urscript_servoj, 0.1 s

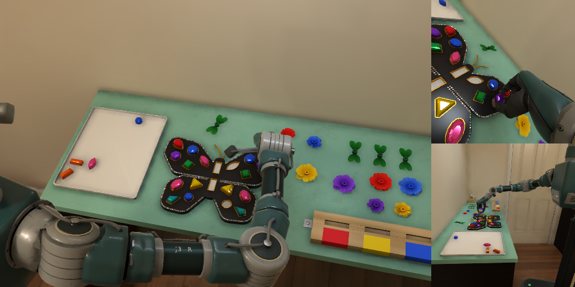R joints 58 58 -67 80 83 -44 -14, 629 -293 829, 3 1 -100, 87 49 4, 11, tips 15 29 125, 15 64 125, 7 45 63, -10 43 56, -22 42 51. Torso joints 667. Base. Camera -218 -618 1967, 57 31 -76, 44 -90 -4
servoj([1.0115, 1.0091, -1.1687, 1.3915, 1.4404, -0.7686, -0.2362])
rq_move(227)
set_thumb([0.015, 0.029, 0.125])
set_index([0.015, 0.064, 0.125])
set_middle([0.007, 0.045, 0.063])
set_ring([-0.010, 0.043, 0.056])
set_little([-0.022, 0.042, 0.051])
set_torso([0.667])
set_base([0.000, 0.000, 0.0000])

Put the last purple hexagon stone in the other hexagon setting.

servoj([0.9992, 1.0098, -1.1756, 1.3877, 1.3938, -0.7429, -0.1761])
rq_move(255)
set_thumb([0.016, 0.041, 0.122])
set_index([0.017, 0.052, 0.122])
set_little([-0.021, 0.041, 0.051])
set_base([0.000, 0.000, 0.0001])
